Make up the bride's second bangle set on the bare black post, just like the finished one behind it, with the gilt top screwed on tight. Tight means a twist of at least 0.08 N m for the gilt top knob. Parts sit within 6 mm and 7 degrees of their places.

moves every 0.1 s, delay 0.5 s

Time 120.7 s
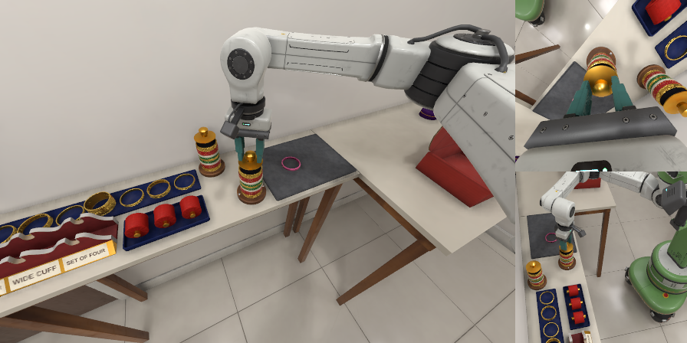C546 R494585343500600500401500516038e575528330

hold
hold
hold
R501500500500500500494
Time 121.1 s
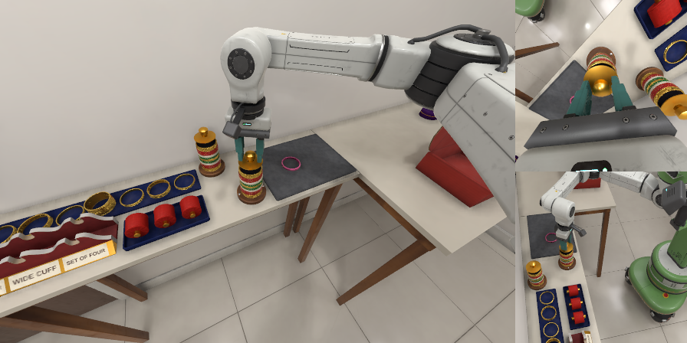C546 R494585343500600500401500514034e575528330

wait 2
R500500499500523500500
R500500499500546500500
R500500499500556501500e500502500
R501500500500556501500
R501500500500556501500
R500500500500557501500
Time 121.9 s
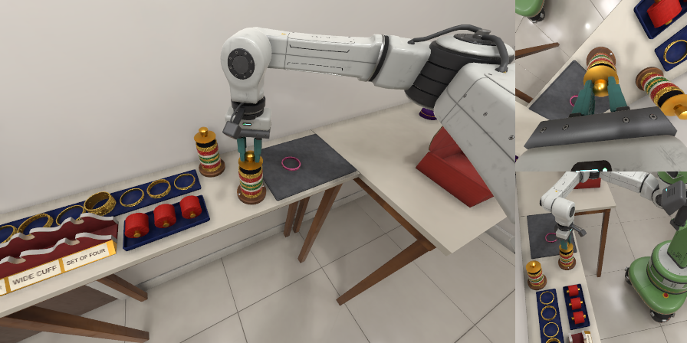C546 R494585344500600500401500517027e575528330

R500500500500557501500
R500500500501557501500
R500500500501557500500e500500500
R501500500501557500500
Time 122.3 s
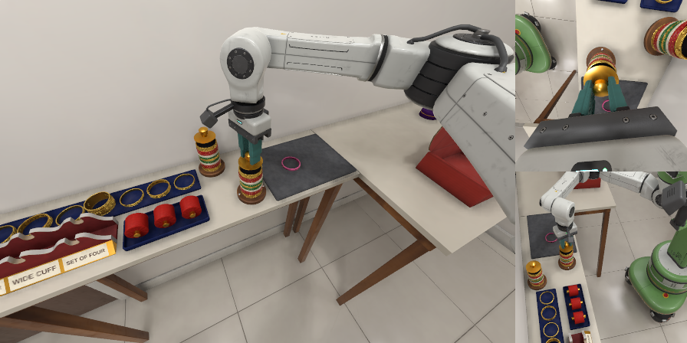C546 R494585343500600500444500583027e575528330

R500500500501556500500
R501500500501556500500
R500500500501557500500
R501500500501557500500
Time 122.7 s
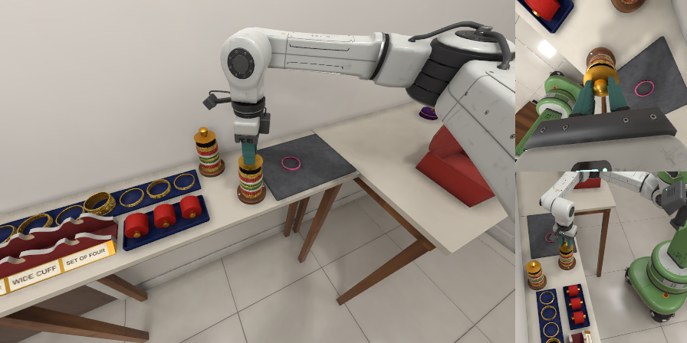C546 R494585343500600500523500597027e575527330

R500500500500557500500e501501500
R500500500500557500500
R500500500500557500500
R500500500500556501500
